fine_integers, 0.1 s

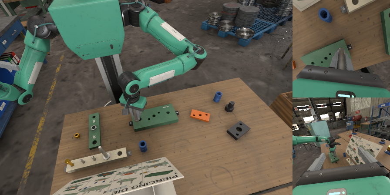R 500 -273 418, 37 91 -16, 93 -38 2, 110. L 529 128 109, 0 0 -100, -55 -84 1, 20. Base. Camera 963 132 697, -67 9 -74, 21 97 -8
49960,-27309,41826,-16250,-11125,-13969,11000,52860,12761,10856,30057,-8979,-32,1953,0,0,0

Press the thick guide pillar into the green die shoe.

49963,-27282,41829,-16255,-11134,-13977,11000,51038,14303,10136,30210,-8404,-85,48,15,12,-3
